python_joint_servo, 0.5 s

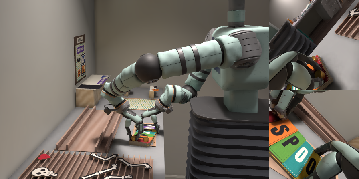R joints 25 15 -59 113 29 -122 115, 358 -22 9, 2 0 -100, 99 -16 2, 81, tips 13 -7 104, 18 86 105, 3 86 105. L joints 80 30 -97 72 150 -102 -102, 406 105 29, 0 -1 -100, 100 -7 0, 7, tips 13 -26 104, 23 -50 105, 4 -42 103. Torso joints 282. Base. Camera 317 1202 505, 8 -97 -25, -100 -9 2
right.servo_j([0.433, 0.261, -1.033, 1.973, 0.511, -2.136, 2.013])
right.gripper.move(0.081)
right.move_thumb(0.013, -0.007, 0.104)
right.move_index(0.018, 0.086, 0.105)
right.move_middle(0.003, 0.086, 0.105)
left.servo_j([1.399, 0.526, -1.686, 1.254, 2.620, -1.785, -1.784])
left.gripper.move(0.007)
left.move_thumb(0.013, -0.026, 0.104)
left.move_index(0.023, -0.050, 0.105)
left.move_middle(0.004, -0.042, 0.103)
torso.move(0.282)
base.move(0.000, 0.000, 0.000)

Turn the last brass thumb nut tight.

right.servo_j([0.435, 0.261, -1.034, 1.968, 0.513, -2.133, 2.012])
right.gripper.move(0.065)
right.move_thumb(0.013, 0.011, 0.107)
right.move_index(0.017, 0.072, 0.108)
right.move_middle(0.004, 0.083, 0.106)
left.servo_j([1.429, 0.478, -1.722, 1.250, 2.588, -1.869, -1.900])
left.gripper.move(0.001)
left.move_thumb(0.017, -0.055, 0.091)
left.move_index(0.016, -0.032, 0.098)
left.move_middle(0.005, -0.036, 0.100)
torso.move(0.281)
